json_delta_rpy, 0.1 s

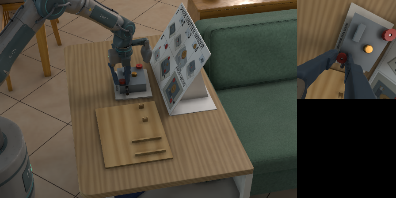R 549 370 63, 0 1 -100, 100 10 0, 26. Base. Camera 442 -1268 1239, 10 78 -61, 99 -13 -2

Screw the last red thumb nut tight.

{"arm": {"position": {"x": -1.1, "y": -2.4, "z": 0.1}, "rotation": {"roll": -0.2, "pitch": -0.1, "yaw": -11.4}, "grip": 0.00}}
